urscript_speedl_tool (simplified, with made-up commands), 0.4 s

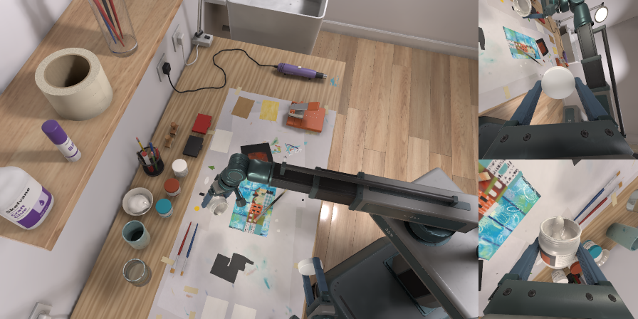R -79 1159 467, -35 93 -9, -83 -35 -43, 66. L 208 1006 206, -5 29 96, 25 -92 29, 65. Camera 1252, 1 88 48, 100 -1 0

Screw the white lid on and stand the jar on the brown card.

right: speedl(in_tool([0.087, -0.141, -0.050, 0.14, 0.29, 0.63]), a=5)
right: rq_move(76)
left: speedl(in_tool([0.004, -0.047, 0.115, 0.27, -0.29, 0.07]), a=5)
left: rq_move(78)
